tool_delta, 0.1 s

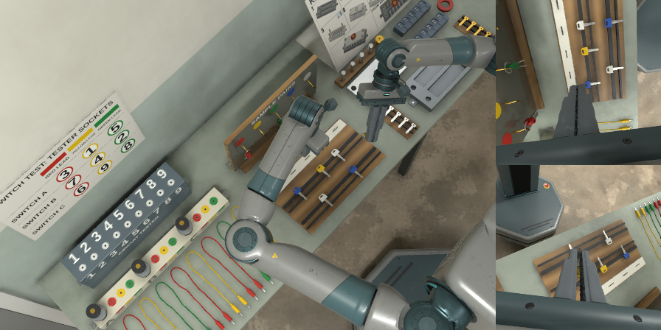R 223 1633 678, -16 81 -56, -95 -28 -15, 6. L 29 1595 624, -1 100 1, 71 1 -70, 1. Base. Camera 1813, -8 94 34, 100 8 0

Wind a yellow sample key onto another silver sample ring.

R519532464477526524494 L477522431499500500499 B500500500
